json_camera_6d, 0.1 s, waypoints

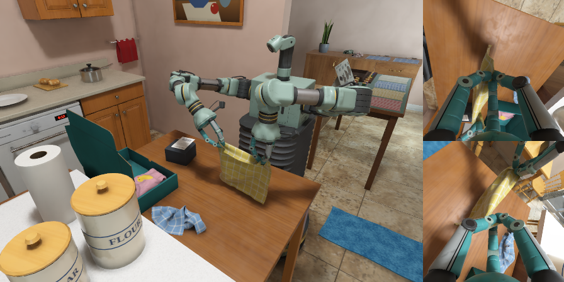R 39 5 957, 59 80 -7, -51 31 -80, 0, tips 0 1 144, 4 7 149, -9 4 149. L 179 64 863, 0 87 49, 14 49 -86, 2, tips 0 6 147, 7 -7 147, -9 -7 147. Base. Camera 710, -1 -87 -50
{"right": {"position": [0.039, 0.005, 0.957], "rotation": [0.621, -0.510, -0.596, -0.511, 0.313, -0.801], "gripper": 0.000, "thumb": [0.000, 0.001, 0.144], "index": [0.004, 0.007, 0.149], "middle": [-0.009, 0.004, 0.149]}, "left": {"position": [0.179, 0.064, 0.863], "rotation": [0.989, -0.076, 0.124, 0.145, 0.489, -0.860], "gripper": 0.002, "thumb": [0.000, 0.006, 0.147], "index": [0.007, -0.007, 0.147], "middle": [-0.009, -0.007, 0.147]}, "base": [0.000, 0.000, 0.000]}

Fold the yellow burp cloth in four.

{"right": {"position": [0.089, 0.025, 0.991], "rotation": [0.576, -0.436, -0.692, -0.580, 0.379, -0.721], "gripper": 0.052, "thumb": [0.000, 0.026, 0.124], "index": [-0.034, -0.020, 0.108], "middle": [0.031, -0.018, 0.109]}, "left": {"position": [0.230, 0.083, 0.896], "rotation": [0.989, -0.053, 0.136, 0.144, 0.496, -0.856], "gripper": 0.043, "thumb": [0.000, -0.026, 0.124], "index": [-0.028, 0.016, 0.112], "middle": [0.028, 0.016, 0.112]}, "base": [0.000, 0.000, 0.000]}
